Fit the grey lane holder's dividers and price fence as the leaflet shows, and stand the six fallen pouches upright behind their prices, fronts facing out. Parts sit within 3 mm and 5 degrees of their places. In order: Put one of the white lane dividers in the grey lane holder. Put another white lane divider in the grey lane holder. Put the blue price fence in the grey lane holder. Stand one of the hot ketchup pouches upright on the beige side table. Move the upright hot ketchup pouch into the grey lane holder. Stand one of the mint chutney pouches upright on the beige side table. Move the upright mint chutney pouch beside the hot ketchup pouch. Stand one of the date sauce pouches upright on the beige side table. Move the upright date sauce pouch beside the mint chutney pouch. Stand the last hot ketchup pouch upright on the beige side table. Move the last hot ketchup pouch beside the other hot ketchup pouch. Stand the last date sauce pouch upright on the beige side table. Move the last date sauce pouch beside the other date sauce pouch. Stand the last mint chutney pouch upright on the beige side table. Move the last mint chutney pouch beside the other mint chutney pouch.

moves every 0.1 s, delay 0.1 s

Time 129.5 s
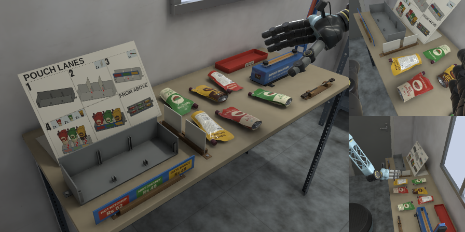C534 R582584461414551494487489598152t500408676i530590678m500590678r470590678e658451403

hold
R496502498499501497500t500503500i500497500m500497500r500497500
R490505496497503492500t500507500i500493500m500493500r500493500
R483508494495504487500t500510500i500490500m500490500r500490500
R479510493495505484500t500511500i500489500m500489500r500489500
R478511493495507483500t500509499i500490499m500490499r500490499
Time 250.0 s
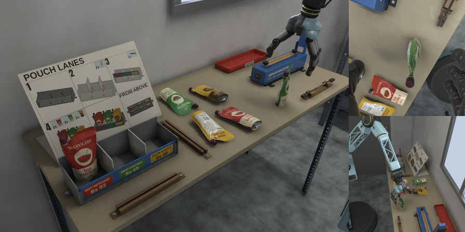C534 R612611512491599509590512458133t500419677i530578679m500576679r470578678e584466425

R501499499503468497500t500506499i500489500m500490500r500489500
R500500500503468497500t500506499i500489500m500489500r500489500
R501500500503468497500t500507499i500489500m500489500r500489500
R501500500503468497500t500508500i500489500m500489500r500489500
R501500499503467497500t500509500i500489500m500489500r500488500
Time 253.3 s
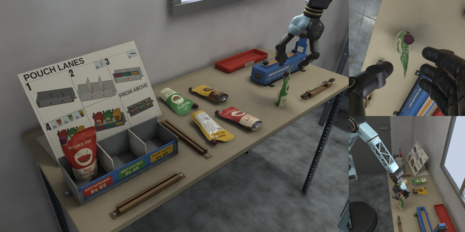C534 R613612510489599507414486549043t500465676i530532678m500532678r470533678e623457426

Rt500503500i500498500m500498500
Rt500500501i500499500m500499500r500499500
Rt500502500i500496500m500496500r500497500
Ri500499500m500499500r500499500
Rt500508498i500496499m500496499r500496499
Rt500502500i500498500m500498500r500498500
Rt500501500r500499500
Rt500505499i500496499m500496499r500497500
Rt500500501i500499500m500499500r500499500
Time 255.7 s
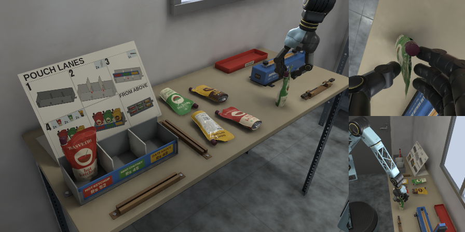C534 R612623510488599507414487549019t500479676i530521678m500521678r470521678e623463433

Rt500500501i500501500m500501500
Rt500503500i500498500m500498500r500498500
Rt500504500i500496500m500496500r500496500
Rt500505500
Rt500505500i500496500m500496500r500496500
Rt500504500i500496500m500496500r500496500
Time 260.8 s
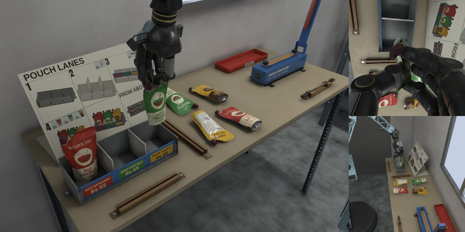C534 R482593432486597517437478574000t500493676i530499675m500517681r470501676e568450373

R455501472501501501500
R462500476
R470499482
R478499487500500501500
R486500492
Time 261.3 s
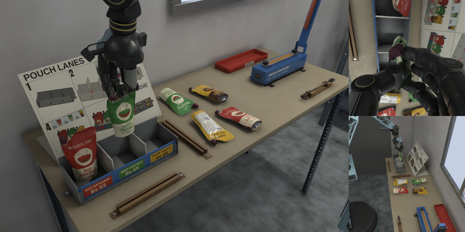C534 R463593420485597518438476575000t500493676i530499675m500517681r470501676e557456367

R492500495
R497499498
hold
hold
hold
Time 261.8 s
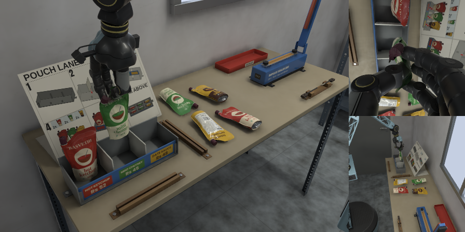C534 R461594418485597518438476575000t500494676i530499675m500517681r470501676e556456367

hold
hold
hold
hold
R500501500500501500500
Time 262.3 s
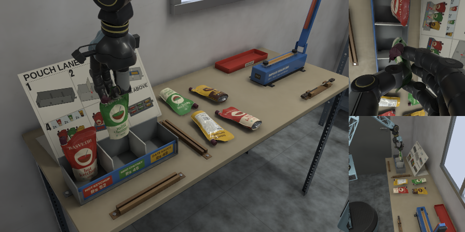C534 R461594418485597518438476575000t500494676i530499675m500517681r470501676e556456367

R499505500
R498511499
R497516499500501500500
R497522499
R497526500500501500500
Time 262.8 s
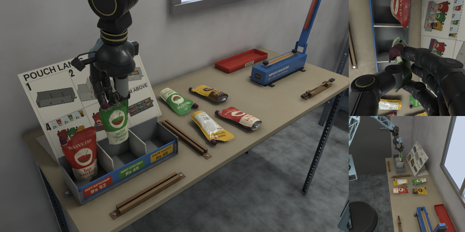C534 R460599418485597519439476576000t500494676i530499675m500517681r470501676e553458367

R497530500500501500500
R497531500
R497529500500501501500
R498524501
R500518501
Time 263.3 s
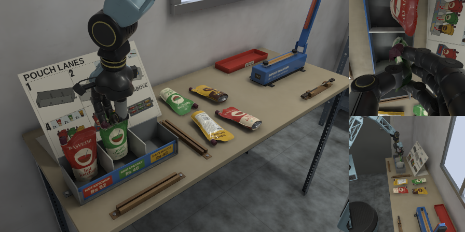C534 R458616418486597519441476577000t500494676i530499675m500517681r470501676e543467369

R500513500501500500500
R500507500
R500503500500500500500
hold
hold
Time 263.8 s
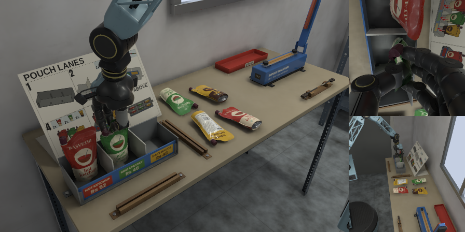C534 R458620419486597519441476577000t500493676i530499675m500517681r470500675e540469369

hold
hold
R500501500t500511494i500501500m500484494r500501500
R500501500t500501497i500509501m500491495r500508501
Rt500490500i500517503m500499497r500516503
Rt500486500i500517502m500502497r500517502
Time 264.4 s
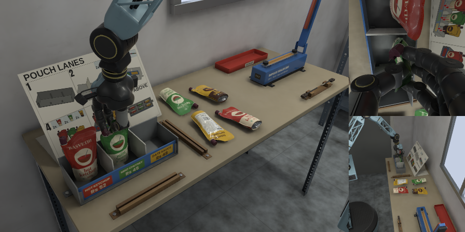C534 R458621418486597519441476577001t500492675i530503676m500516680r470504676e540469369

Rt500485501i500516502m500504498r500515502
Rt500491501i500508501m500504500r500507501
Ri500503500
Rt500499500r500499500
R500496500i500499500r500499500
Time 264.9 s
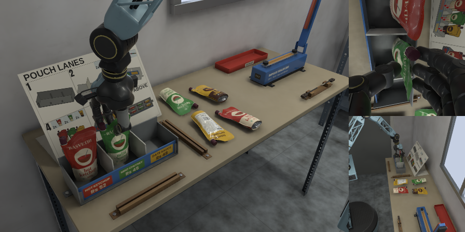C534 R458621418486597519441476577017t500479676i530520678m500519678r470520678e540469369

R500488500
R501480500t500497500i500504500m500503500r500503500
R501475500t500493500i500507500m500507500r500507500
R500476500t500492500i500508500m500508500r500508500
R499479500
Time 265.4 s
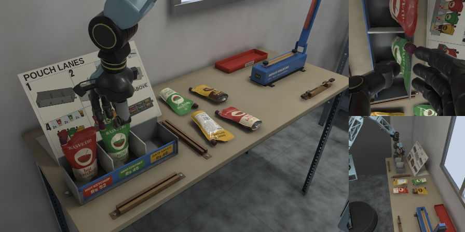C534 R458612418485597519441476577025t500475676i530523678m500523678r470523678e545465368

R500486500
R500493500
hold
hold
hold
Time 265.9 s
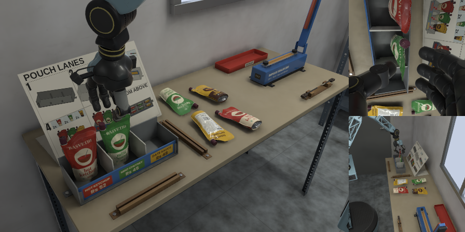C534 R458607418486597519441476577034t500470676i530527678m500527678r470527678e547463367

hold
Rt500496501i500507502m500504501r500507502
Rt500480506i500527505m500520505r500525505
Rt500462506i500562499m500539505r500562499
Rt500449501i500576487m500554499r500576487
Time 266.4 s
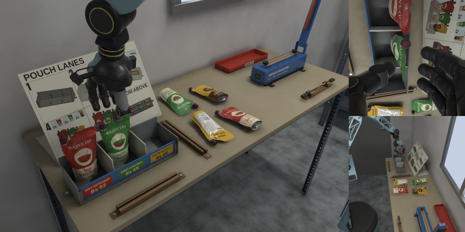C534 R458607418486597519441476577043t500466677i530535680m500533680r470535681e547463367

Rt500453495i500569476r500563480
Rt500470494m500528494r500534483
Rt500485496i500520486r500516489
Rt500491497r500512491
Rt500496498m500501499r500510492
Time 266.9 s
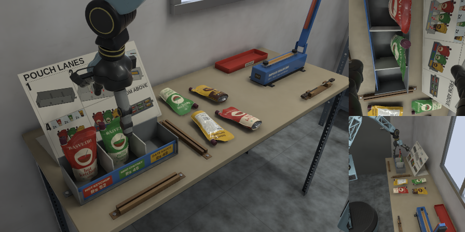C534 R458607418486597519441476577152t500411677i530622660m500590678r470616664e547463367

R503501506t500501499i500502498m500496500
R508503514500501500500t500506499m500492500
R513504523499504500500t500509500m500490500
R515505528498506501500t500510500m500490500
R516505529498508501500t500510500m500490500
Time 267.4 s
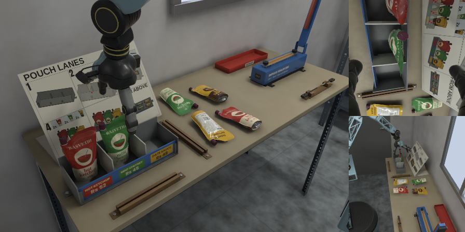C534 R462608425486597519444477579142t500416676i530624657m500581678r470624657e548463372

R517506530497511501500t500508500m500489500
R517506529496515501500t500507500m500489500
R516506530496518502500t500506500m500489500
R516505530496520502500t500507499m500489500
R517505529495522502500t500507499m500488500
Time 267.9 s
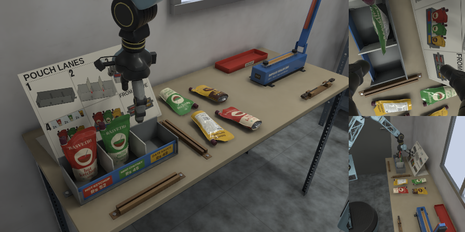C534 R470612441488598516467481592114t500427677i530624657m500565678r470624657e548465380

R517506529494523501500t500508499m500488500
R517506529495524501500t500508500m500488500
R516506529495525501500t500509500m500489497
R517505529495525501500t500509500m500489491
R517506530495525501500t500510500m500489487
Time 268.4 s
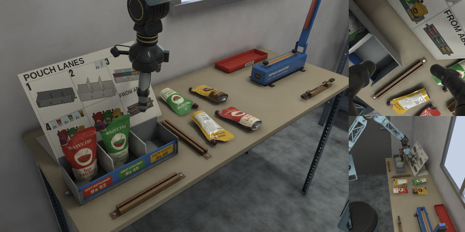C534 R479615456492599511511490599085t500438676i530624657m500547677r470624657e546469388

R517506529496525500500t500510500m500489485
R517506529496525500500t500510500m500490490
R516505529496525500500t500510496m500491495
R517505530496525499500t500510491m500497499
R517506529496525499500t500511486m500497499
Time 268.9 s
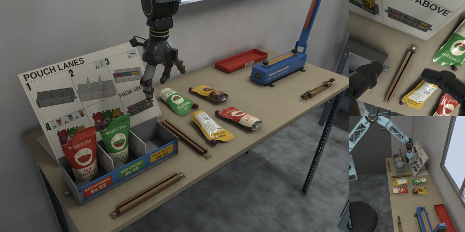C534 R488618472496600505555498583055t500452674i530624657m500530661r470624657e543476395

R517506529497526499500t500511485
R517506529497526498500t500510489
R517506529497525498500t500508495
R516506530497525498500t500497505i500499501m500495499r500499502
R517506529498526498500t500494504i500501500m500499500r500501500
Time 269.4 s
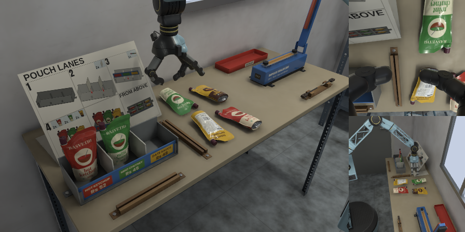C534 R498621487500600500587500548038t500468657i530624657m500529660r470624657e540485404

R517506529498526497500t500498499
R517506529498526497500t500503497
R516506530498526497500
R517506530498526497500t500503499
R517505529498525497500t500503499
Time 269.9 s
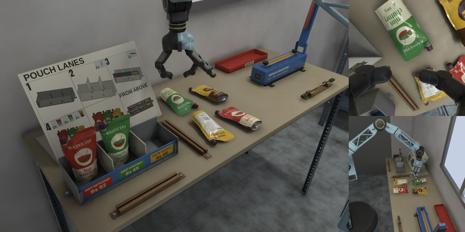C534 R506624501504600495600496506038t500466659i530624657m500527660r470625657e537494411

R516506529499525496500t500503499
R517506530499526496500t500503500
R516506529499526496500
R517506530500525495500
R516506529500523495500
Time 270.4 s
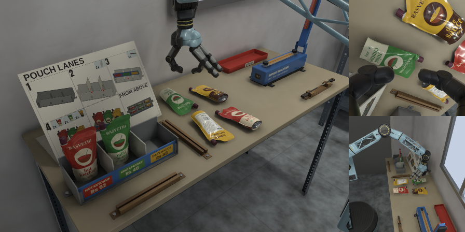C534 R515627518509599489588487455035t500469658i530624658m500528660r470625657e537511426

R515506529500520496500
R516505530500517497500
R516506530500514497500
R515510528500511498500
R514515525501508499500
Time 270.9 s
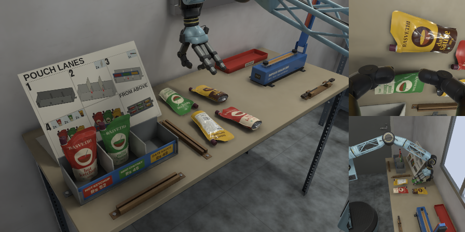C534 R524630534512598485567481428034t500470658i530624658m500528660r470625657e543525439

R511522519501505499500e508527517
R506529511e503526510
R502531504
R500526501
R500516500
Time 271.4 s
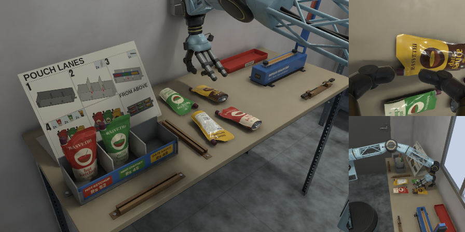C534 R528644541513598485562480424034t500470658i530624658m500528660r470625657e546538445

hold
hold
R500499500
hold
hold
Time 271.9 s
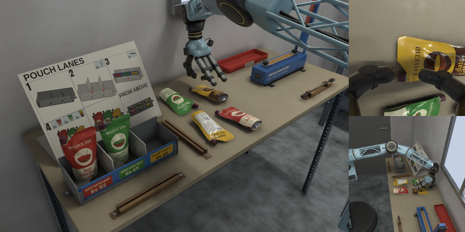C534 R528647541513598485562481424034t500470658i530624658m500528660r470625657e546539446

R500500501
hold
hold
hold
R501508498
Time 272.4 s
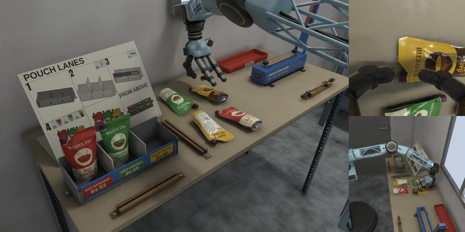C534 R528647541513598485562481424034t500470658i530624658m500528660r470625657e546539446

R502516497
R502521497
R502520498
R501517499
R500512500t500501500m500499501
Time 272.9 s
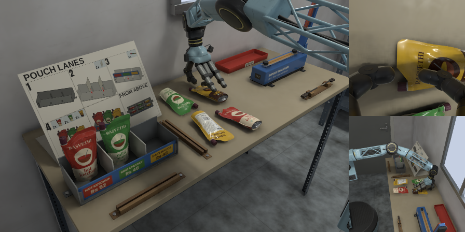C534 R529656540513598485562480424034t500470658i530624658m500528660r470625657e546544446

R501506499t500505500m500495501
R502503497t500508500m500492500
R502502497t500511500m500489500
R502503497t500509500m500495500
R503503497t500502499m500495500
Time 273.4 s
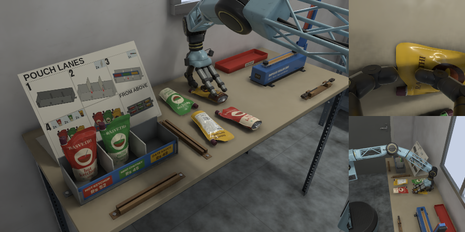C534 R529658539512598485562481424018t500477658i530624658m500519660r470625657e545543446

R503503496t500501499
R503503497t500502499
R503503497t500503500
Rt500501499m500497499r500499500
Rt500505498i500497503m500491496r500496503
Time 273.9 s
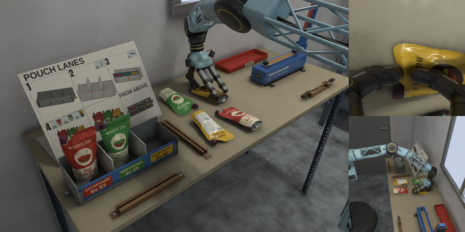C534 R530658538512598485562481424011t500480657i530624658m500515659r470625657e544542445

R501502499t500508496i500493506m500485493r500493506
Rt500510495i500490508m500484492r500492507
Rt500510496i500491507m500487494r500492506
Ri500492506r500492506
Rt500511495i500492506m500487493r500492506
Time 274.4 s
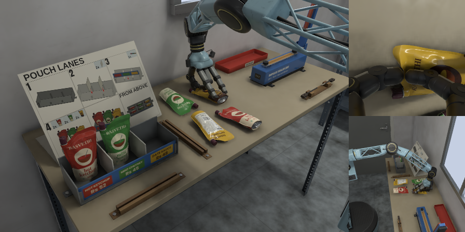C534 R530658538513598485562480424001t500483657i530615665m500508657r470616664e544543445

Ri500492505m500485492r500492506
Rt500511494
Ri500496502
R500498499t500510496i500493504m500486492
R502489498t500508497i500492505
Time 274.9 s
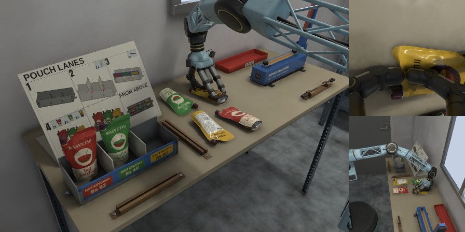C534 R531658538513598484562479424000t500485655i530609669m500509659r470614666e544542445

R504477496501500501500i500492505m500486492
R505466494t500506499i500494503
R506460491501500501500i500497501m500484489
R508459489502500502500t500505500e494461482
R510461488503500503500i500497501
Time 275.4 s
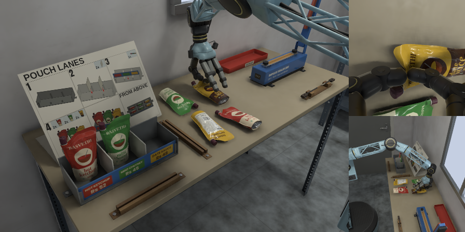C534 R533643535511598486562482424000t500487656i530599675m500510661r470608670e542525439

R512463485505500504500t500507497i500496501
R515466482506500504500i500496502m500485491
R518470479507500505500i500498501
R519475477507500505500
R520479476507500505500
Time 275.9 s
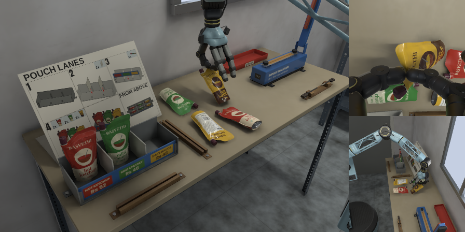C534 R539627527503600496563495423000t500486658i530595676m500509660r470608670e543504427

R518482476507500505500
R517486478505500504500
R516490481504500504500
R515492483504501503500
R512495485503501502500t500508496
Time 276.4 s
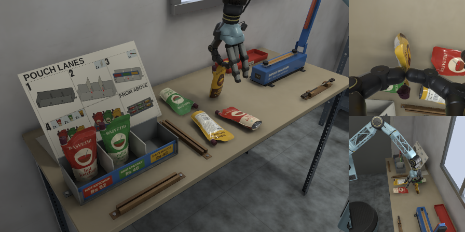C534 R549618514493599508563511423000t500486657i530595676m500508660r470608670e551480414

R508500490502500501500t500508496
R504507496t500508496m500490495
R502512499
R500511500
R500505500m500489494
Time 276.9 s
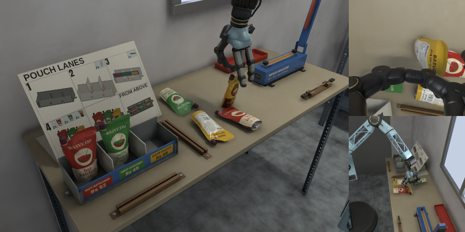C534 R552621511492599511563514423000t500487658i530595676m500505659r470608670e552479414

hold
hold
hold
R500500500
hold
